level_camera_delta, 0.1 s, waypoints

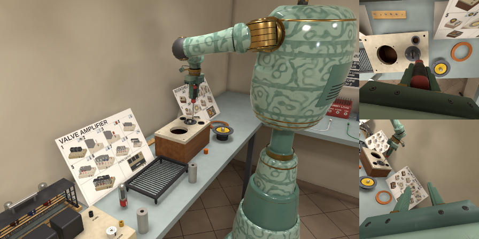R 532 257 1639, -99 16 -1, -13 -81 58, 42. L 80 444 1360, -1 100 0, 75 1 66, 29. Base. Camera 735, 0 40 92, 100 0 0

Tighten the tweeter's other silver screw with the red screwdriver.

R500500500501500501500 L499501500500578500472 B500500500
